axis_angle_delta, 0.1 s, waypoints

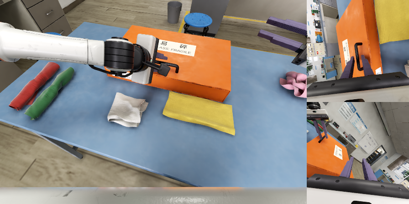R 610 -372 218, 67 75 0, 59 -53 61, 35. L 570 -34 105, 66 -42 -63, -61 18 -77, 28. Base. Head 0 55. Camera 142 0 460, 57 0 -82, 0 -100 0

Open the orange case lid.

right position: 0.0 0.0 0.0
left position: -0.1 0.0 0.0; rotation: -0.28 0.89 -0.36 0.5; gripper: 2.0
base: 0.0 0.0 0.0
